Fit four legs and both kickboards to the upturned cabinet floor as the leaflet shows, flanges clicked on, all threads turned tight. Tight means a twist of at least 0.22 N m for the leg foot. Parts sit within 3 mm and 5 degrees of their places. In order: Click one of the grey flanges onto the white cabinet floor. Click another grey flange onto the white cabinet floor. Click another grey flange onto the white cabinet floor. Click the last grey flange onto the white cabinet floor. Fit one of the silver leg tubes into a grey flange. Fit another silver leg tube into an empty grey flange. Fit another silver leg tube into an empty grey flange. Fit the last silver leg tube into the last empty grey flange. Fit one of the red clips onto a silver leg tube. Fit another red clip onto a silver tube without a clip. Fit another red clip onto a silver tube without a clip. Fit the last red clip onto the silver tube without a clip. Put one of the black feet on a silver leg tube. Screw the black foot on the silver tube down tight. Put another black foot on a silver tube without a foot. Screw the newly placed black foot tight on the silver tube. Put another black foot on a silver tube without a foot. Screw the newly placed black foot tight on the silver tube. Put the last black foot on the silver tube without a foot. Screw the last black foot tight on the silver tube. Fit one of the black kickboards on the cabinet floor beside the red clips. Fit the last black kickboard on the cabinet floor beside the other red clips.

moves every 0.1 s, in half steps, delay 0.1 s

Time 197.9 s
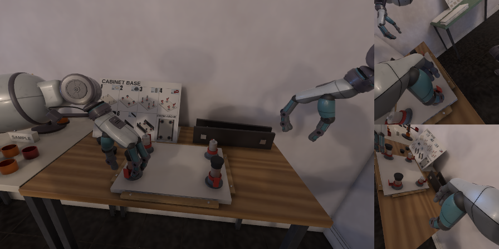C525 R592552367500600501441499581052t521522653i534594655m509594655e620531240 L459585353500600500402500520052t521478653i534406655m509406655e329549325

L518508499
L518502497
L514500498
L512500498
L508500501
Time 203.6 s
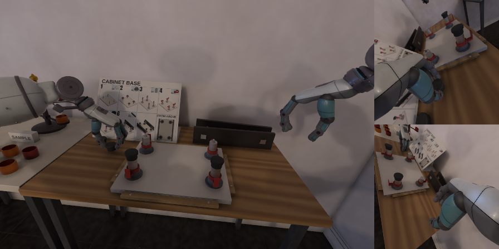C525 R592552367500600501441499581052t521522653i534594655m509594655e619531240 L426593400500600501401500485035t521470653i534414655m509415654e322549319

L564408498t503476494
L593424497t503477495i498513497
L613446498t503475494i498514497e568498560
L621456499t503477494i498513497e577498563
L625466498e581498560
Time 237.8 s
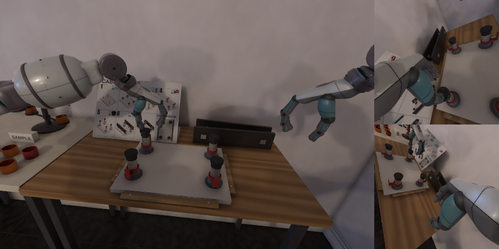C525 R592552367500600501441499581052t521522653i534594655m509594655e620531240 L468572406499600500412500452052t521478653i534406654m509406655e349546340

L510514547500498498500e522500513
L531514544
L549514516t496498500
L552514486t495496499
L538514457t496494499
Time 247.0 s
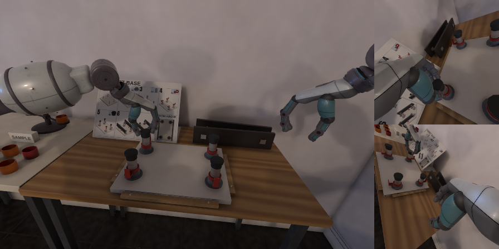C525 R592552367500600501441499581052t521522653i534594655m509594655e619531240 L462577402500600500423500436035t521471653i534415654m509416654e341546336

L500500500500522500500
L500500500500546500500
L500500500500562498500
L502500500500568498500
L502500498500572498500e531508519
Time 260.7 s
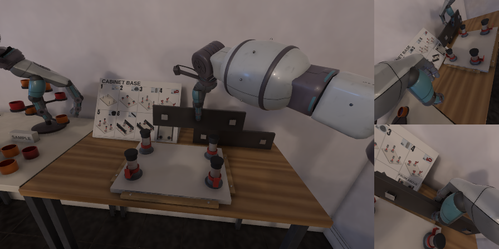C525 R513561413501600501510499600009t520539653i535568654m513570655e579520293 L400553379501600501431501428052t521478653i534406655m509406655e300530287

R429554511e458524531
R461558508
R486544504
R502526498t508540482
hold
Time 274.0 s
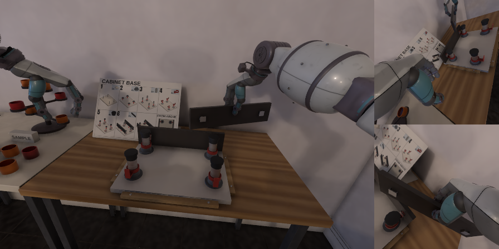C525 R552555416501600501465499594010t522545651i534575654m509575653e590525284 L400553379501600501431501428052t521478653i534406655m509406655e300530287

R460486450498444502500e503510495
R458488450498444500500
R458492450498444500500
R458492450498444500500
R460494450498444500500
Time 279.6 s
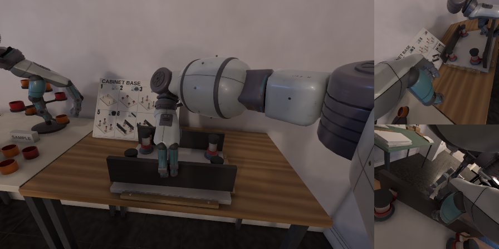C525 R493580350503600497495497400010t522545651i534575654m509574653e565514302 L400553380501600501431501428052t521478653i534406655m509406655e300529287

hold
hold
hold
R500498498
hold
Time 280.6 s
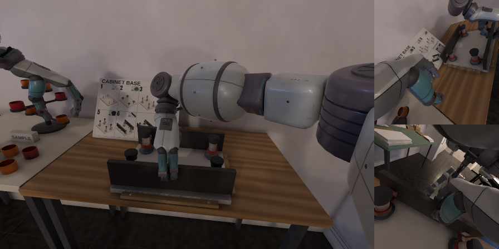C525 R493583350503600497495497400010t522545651i534575654m509574653e565515302 L400553380501600501431501428052t521478653i534406655m509406655e300530287

R500514498
R500510498
hold
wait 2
R500502500
Rt502525490i497486495m499486493
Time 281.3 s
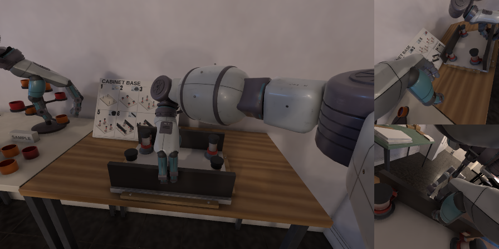C525 R493585349503600497495497400010t522545651i534575654m509574653e565517302 L400553379501600501431501428052t521478653i534406655m509406655e300530287

R500502498t500509497i499495498m500495498
Rt500499500i501500500m500501500
Ri501501500
R500502500i500501500m500501500
Rt500500499i500501500m500501500
Rt500498500i500503500m500503500
Rt500497500i500504500m500504500
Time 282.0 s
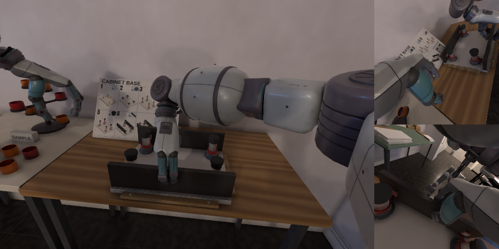C525 R493586349503600497495497400015t522542652i534577654m509577654e565517302 L400553379501600501431501428052t521478653i534406655m509406655e300530287

Rt500497500i500502500m500502500
Rt500497500m500501500
Rt500497501m500501500
Rt500497501i500501500
Ri500501501m500501501
Rt500498501
R506488499502506500500t500494501i499505501m500505501e507490495
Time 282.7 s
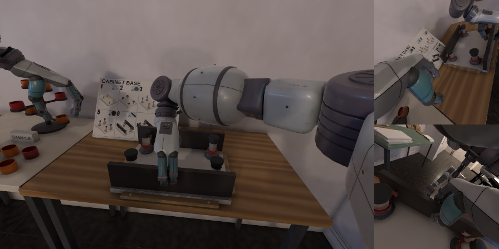C525 R493586349503600497495497400025t522536653i534581654m509581654e565517302 L400553379501600501431501428052t521478653i534406655m509406655e300530287

R516468499502516500500t500491501i499508500m500508500e523480482
R530446497502532502500t500489500i500510500m500511500e542466469
R544432495502548502500i500508500e560462456
R554424493502558502500e575464439
R560420494502564502500e578464433
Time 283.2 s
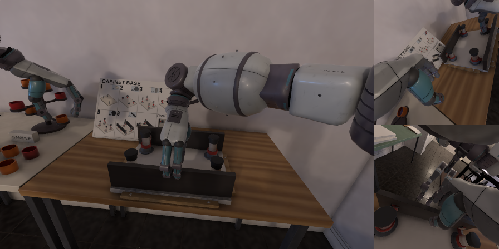C525 R499574349502600498470499405048t521524653i534592655m509592655e572511296 L400553379501600501431501428052t521478653i534406655m509406655e300530287

R560424494502566502500e579464424
R556430493502564502500e569466428
R548442494502556502500e560470432
R540460496502544502500
R526476498500528502500
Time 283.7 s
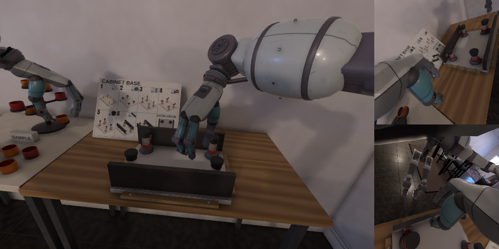C525 R513557347501600501426501433049t521523653i533593655m509593655e590502279 L400553379501600501431501428052t521478653i534406655m509406655e300530287

R512490500500514500500
R502500502500504500500
hold
hold
hold
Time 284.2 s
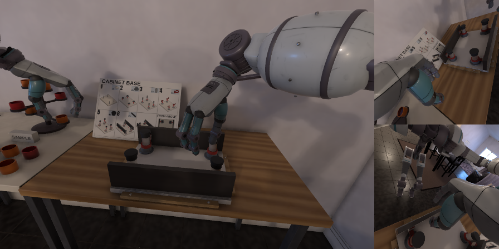C525 R515555347501600501420501440049t521523653i533593655m509593655e594501274 L400553380501600501431501428052t521478653i534406655m509406655e300530287

hold
hold
hold
hold
hold
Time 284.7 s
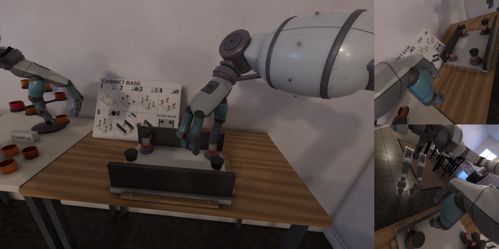C525 R515555347501600501420501440049t521523653i533593655m509593655e594501274 L400553379501600501431501428052t521478653i534406655m509406655e300530287

hold
hold
hold
hold
hold
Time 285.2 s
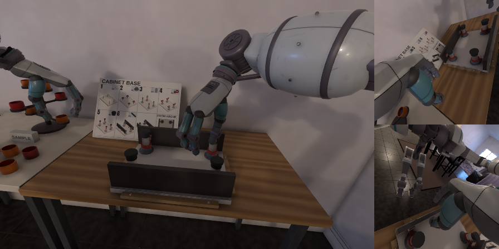C525 R515555347501600501420501440049t521523653i533593655m509593655e594501274 L400553379501600501431501428052t521478653i534406655m509406655e300530287

done
